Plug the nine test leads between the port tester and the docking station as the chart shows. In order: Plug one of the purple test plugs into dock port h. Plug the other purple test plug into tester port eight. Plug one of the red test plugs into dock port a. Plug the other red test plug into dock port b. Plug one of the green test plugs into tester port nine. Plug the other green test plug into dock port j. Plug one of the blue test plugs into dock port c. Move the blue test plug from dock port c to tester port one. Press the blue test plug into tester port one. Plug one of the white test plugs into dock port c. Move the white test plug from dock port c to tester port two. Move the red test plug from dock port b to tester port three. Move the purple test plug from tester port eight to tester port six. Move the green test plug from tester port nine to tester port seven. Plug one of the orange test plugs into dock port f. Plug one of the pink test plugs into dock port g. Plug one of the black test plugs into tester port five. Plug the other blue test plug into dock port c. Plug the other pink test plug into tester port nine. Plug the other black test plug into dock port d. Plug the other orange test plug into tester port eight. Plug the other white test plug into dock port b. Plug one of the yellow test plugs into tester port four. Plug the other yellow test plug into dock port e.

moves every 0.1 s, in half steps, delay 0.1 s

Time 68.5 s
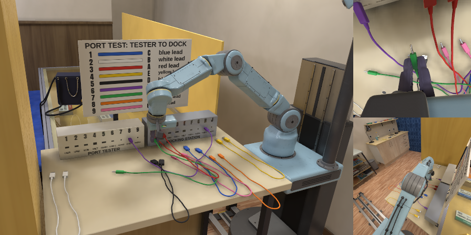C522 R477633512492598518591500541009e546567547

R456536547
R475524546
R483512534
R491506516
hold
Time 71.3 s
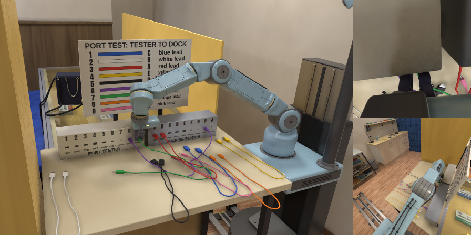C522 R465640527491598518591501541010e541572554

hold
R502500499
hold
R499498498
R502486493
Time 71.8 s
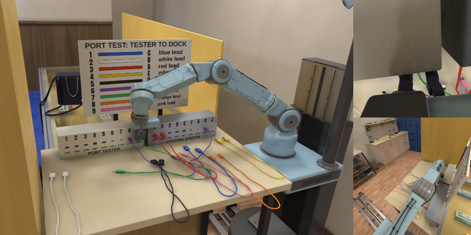C522 R465639527491598518591501541018e541572554

R505468485500496500500
R504464471503488501500
R500476455503476501500
R497490448503468503500
R497494452504466505500
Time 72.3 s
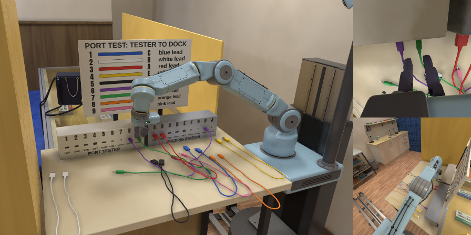C522 R465633518487598518584501555018e542572548

R497496454504464505500
R497498458501466504500
R498498460501466504500
R496500461504464505500
R498502460504464505500
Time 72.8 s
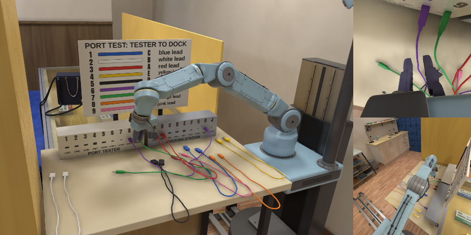C522 R464632506478596515561502579018e543573544

R500502460503466503500
R500500461503468503500
R498502462502466506500
R500504460502464506500e497504497
R500504460503466503500
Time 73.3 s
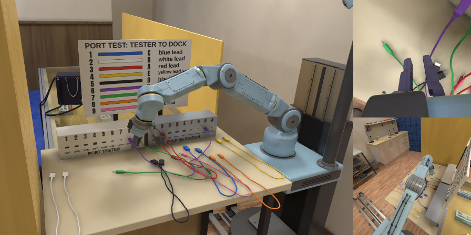C522 R464633495470595508532502595018e544574541

R499504458503466503500
R500504455501466504500
R501504452501468504500
R499504453503472503500
R499504464501478504500
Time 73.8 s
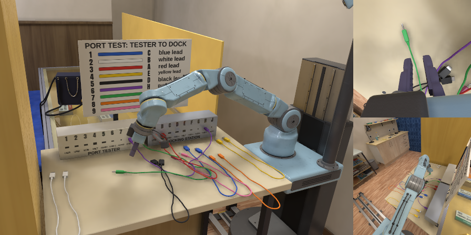C522 R464634483466594501501500600018e543578536

hold
hold
hold
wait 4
R499500503
hold
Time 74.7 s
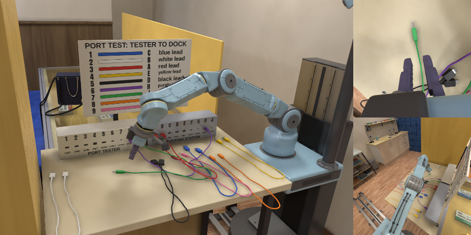C522 R464634481465594499497500600018e543578536

hold
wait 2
B500501500
R499500503 B500502500
R498500505 B500503500
R497500508 B500504500
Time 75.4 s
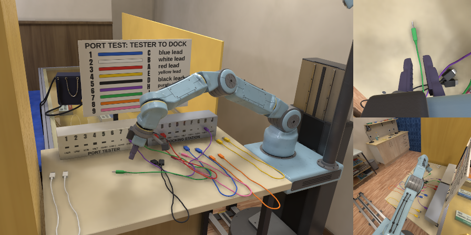C522 R464634481465594499497500600018e544578535

R495500510 B500505500
R496500512 B500507500
R495498515 B500508500
R493498515 B500508500
R492500518 B500509500
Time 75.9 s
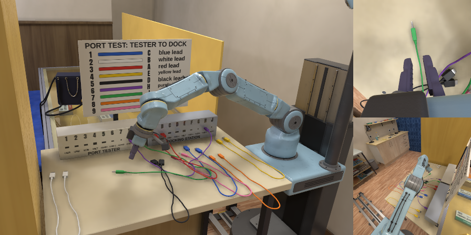C522 R465634481465594499497500600018e544577534

R491502521 B501510500
R493500520 B501512500
R489500521 B499512500
R490498525 B500513500
R488502526 B501513500
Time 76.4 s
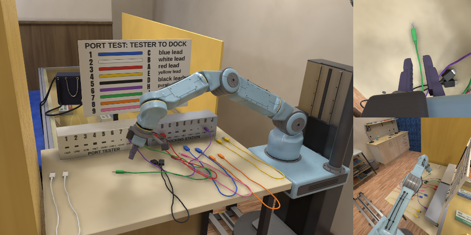C522 R464634481465594499497500600018e546576532

R487504527502500499500 B500514500
R490498530 B500515500
R488500530 B500516500
R488500530 B500516500
R488498530 B500516500
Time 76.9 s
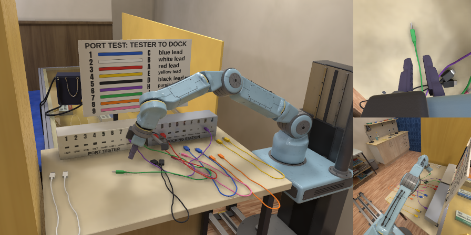C522 R464634482465594499497499600018e548576529

R486502531 B500517500
R488500530 B500517500
R485500534e493502526 B500517500
R485498534 B500517500
R486500531 B500517500
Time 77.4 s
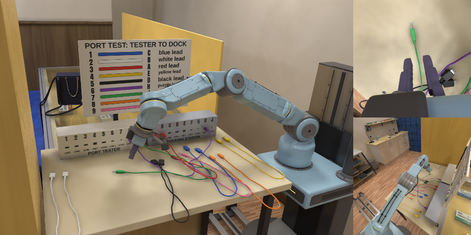C522 R464634482465594499497500600018e550576527

R488500530 B501517500
R487500533 B501517500
R486502531 B500516500
R490500530 B500516500
R488500530 B500516500
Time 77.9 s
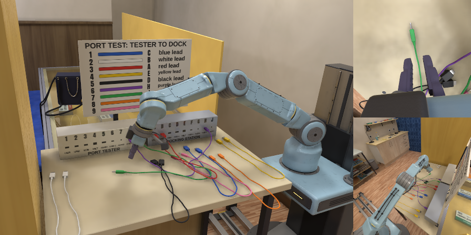C522 R464634482465594499497500600018e552576523

R487500528 B500515500
R487500528 B500514500
R488502526 B500514500
R490498525 B500514500
R491500523 B500513500
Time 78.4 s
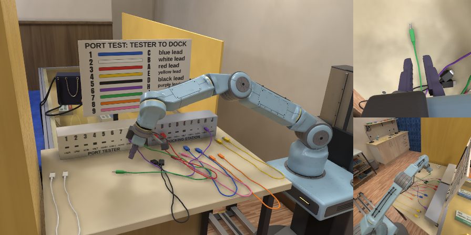C522 R464634482465594499497500600018e554577519

R491500521 B500511500
R491500521 B500510500
R492500518 B500510500
R494500517 B500509500
R494500513 B500508500
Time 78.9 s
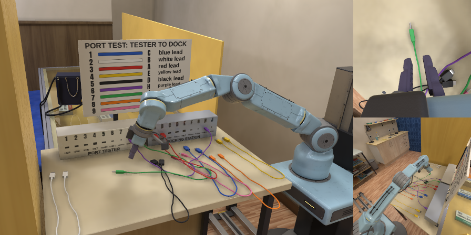C522 R464634482465594499497500600018e556578517

R493500511 B500506500
R495500510 B500505500
R497500510 B500504500
R498500507 B500503500
B500502500
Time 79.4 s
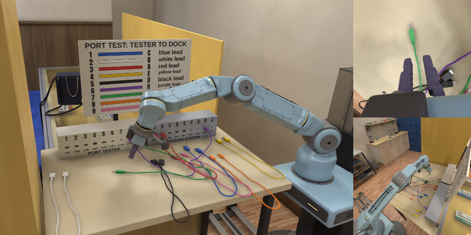C522 R464634482465594499497500600018e556579515

R499500503
hold
hold
R496524500499500515496
R489550498500500528500
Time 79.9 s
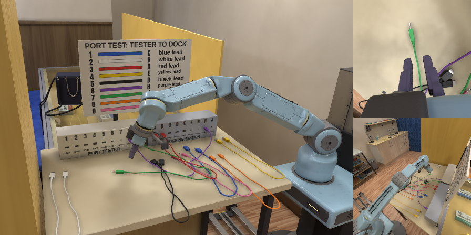C522 R463636482461592499497500600017e557577516

R486560497499500532500
R483556496498498529500
R483546496498498518500
R482534498
R489518500
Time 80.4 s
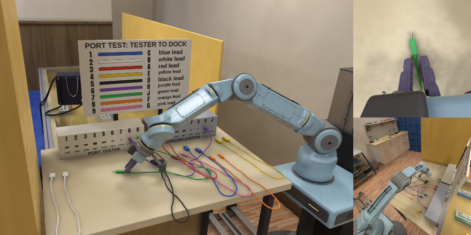C522 R459650481444583498496500600014e557579516

hold
hold
R500502500
hold
hold
R500502500500500500486
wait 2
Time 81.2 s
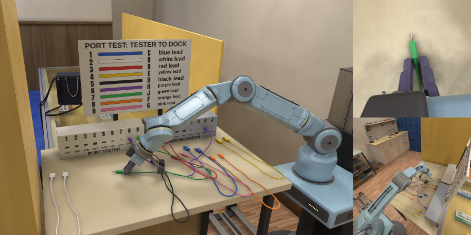C522 R459650482443582498497500600010e556579516

hold
hold
hold
R502490499
R504470500
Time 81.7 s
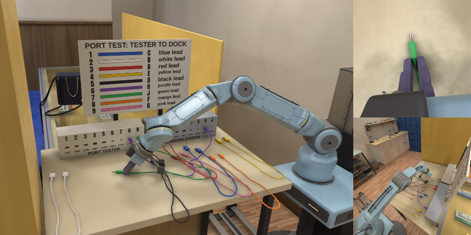C522 R459650481443582498497500600009e557579516

R510450498
R516440498
R512454491494504500500
R497482480483514500500
R487504471473520502500
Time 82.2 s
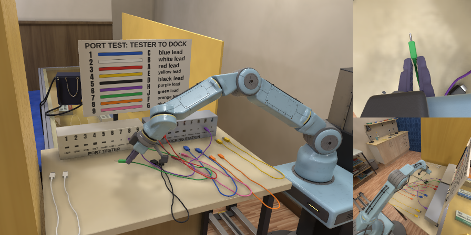C522 R461638479443582496501506600009e560573516

R485510467471522502500
R488504468471520502500
R487506466469520503500e490516497
R485506467469522503500e490518497
R486504469471522502500
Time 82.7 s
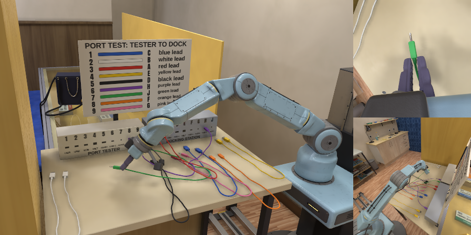C522 R457640471440578485521534592009e557577515

R488504468470520501500
R488502468470520501500
R486504469470520501500
R486504469470520501500
R487500471470520501500
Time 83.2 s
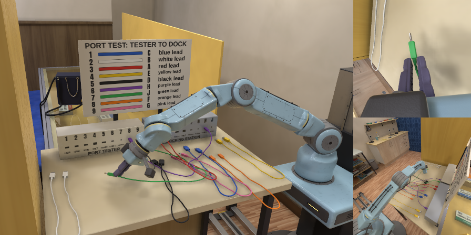C522 R453641462436573476538557573009e556582511

R489498470470520501500
R489500472470520499500
R487500473468520499500
R487498471468518499500
R489498472470518499500
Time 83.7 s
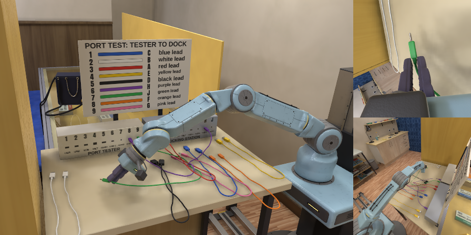C522 R450641454431566469550574545009e555585507

R489498472469518497500
R489498472470518499500
R488496475468518499500
R488496475467516498500
R490496474467516498500
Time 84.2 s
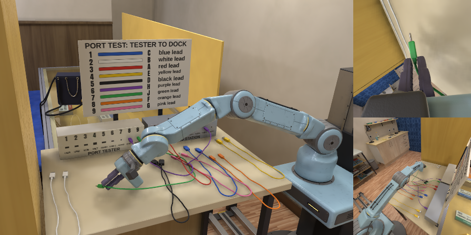C522 R447640447427557462557581512009e554589503

R492496473469516497500
R491492476469516497500
R491494476467516498500
R491496476467516498500
R491494478469516497500
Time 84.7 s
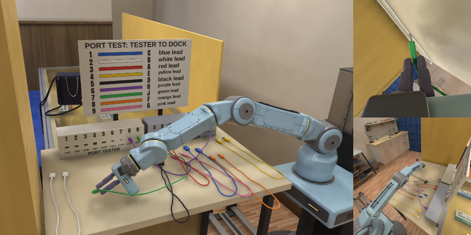C522 R445639440423548458559577478009e554593497

R491492478467514498500
R493492477467514498500
R493492477466514496500
R493492477466514496500
R493492481467512498500
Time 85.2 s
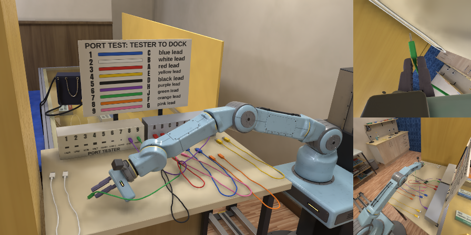C522 R443637433418537456557563447009e555597492

R496492478467512498500
R497492480464512496500
R497492480466510496500
R495492481466510496500
R497492480467510498500
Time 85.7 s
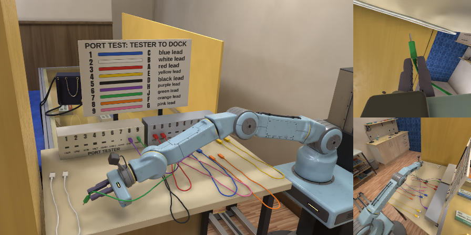C522 R441635428415526455553540425009e555601488

R497492482465510498500
R498492484467510498500e501516497
R499492485471508496500
R500492489475506497500
R499496492485504499500
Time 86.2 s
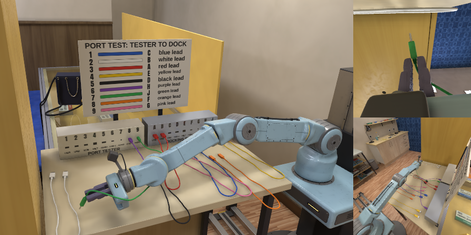C522 R441633424412516456547514413009e555605487

R499498496494502500500
hold
hold
R500500500
hold
R491512505500502500500
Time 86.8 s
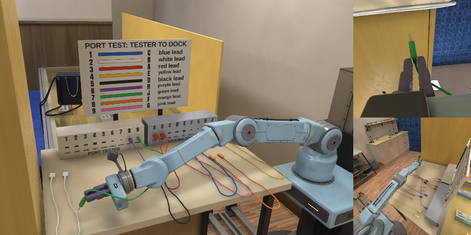C522 R441632423412515456546512412009e555606486

R474534516498504501500
R470548518
R481544512501502502500
R492528507501502502500
hold
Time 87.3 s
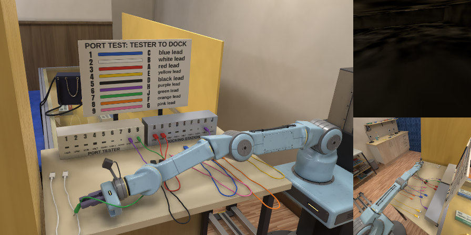C522 R436641426410514458544512411009e553621485

R504506505499502498500
R510504509502502495500
R520502520505502490500
R530498529506502487500
R533496541505502485500
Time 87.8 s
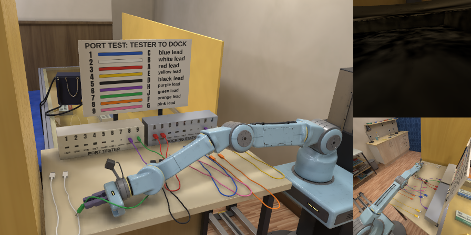C522 R440642430411520459543512411009e553606490

R529500553505504485500
R518500564506506487500
R505498569505508490500
R497500570503510492500
R493498571502510493500
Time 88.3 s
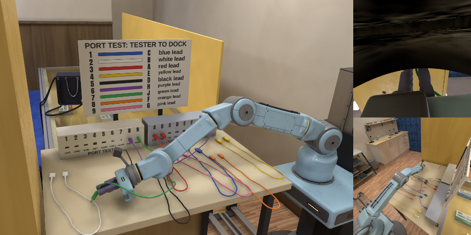C522 R444642447411531466539511409009e554591500

R496500568503510492500
R504498571505510490500
R518498564503508486500
R532498561504506483500e523446515
R543498550506504481500
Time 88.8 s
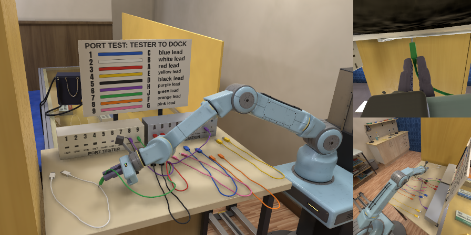C522 R447641465413541474533511406009e557580506

R545498541506504481500
R543500535504504483500
R538500528503504486500
R530500523504504488500
R523500517503502490500
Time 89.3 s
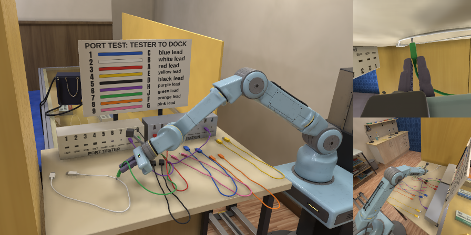C522 R458641475419554479532510406009e564568507

R514492510502500493500
R501474504
R495460498
R497452497
R499462498
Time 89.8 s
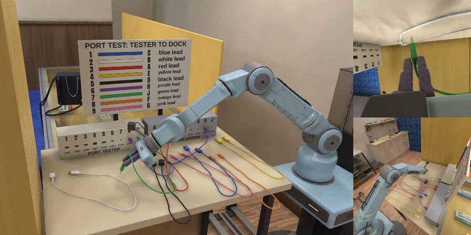C522 R459633476421557479532510406009e568564505

R500482500
hold
hold
hold
R497506499
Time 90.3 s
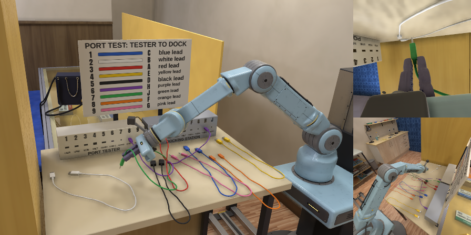C522 R459631476421557479532510406009e569563505

R499510498502498499500
R502510493509490501500
R505508490518482502500
R503510486523476500500
R503508486526474501500
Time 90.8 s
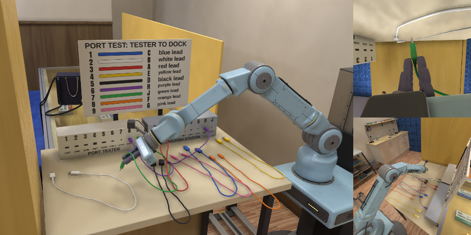C522 R459634473423559476543521412009e568564506

R506508487526472501500
R507508489526472501500
R507508489526472501500
R507508489527472503500
R505506492527474503500
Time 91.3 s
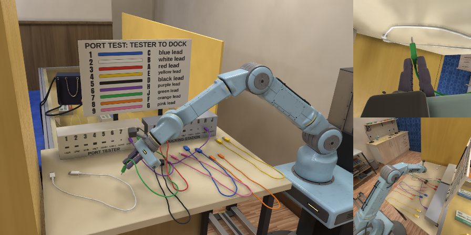C522 R461636470429564472563541434009e566565507

R505506492525474503500
R505506492525472503500
R507508495527472503500
R507508495527472503500
R504506494525474503500
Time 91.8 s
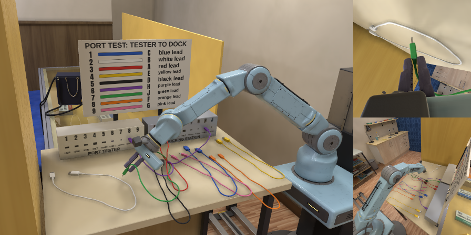C522 R463638468434569470575556465009e565566509

R503506497525474503500
R506506498525474503500
R506506500526472505500e494504513
R504506500527472505500
R503504501526474505500
